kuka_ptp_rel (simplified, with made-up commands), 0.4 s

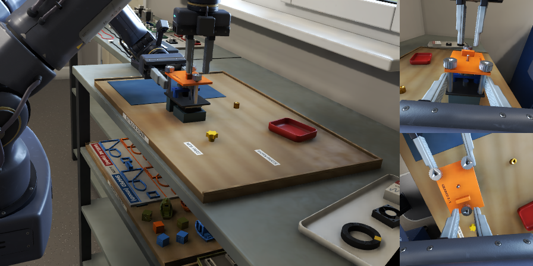R joints -18 50 27 69 -36 81 -27, 510 32 139, 0 0 -100, 97 -23 0, 26. L joints 21 51 3 87 56 80 41, 510 117 81, 0 -99 -13, -100 0 0, 65. Torso joints 409. Camera 37 -844 405, 45 80 -39, 89 -46 8

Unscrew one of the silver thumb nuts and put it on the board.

R: PTP_REL {A1 0.29, A2 0.38, A3 -0.21, A4 0.68, A5 -0.24, A6 -1.02, A7 0.31}
L: GRIP(55.4)
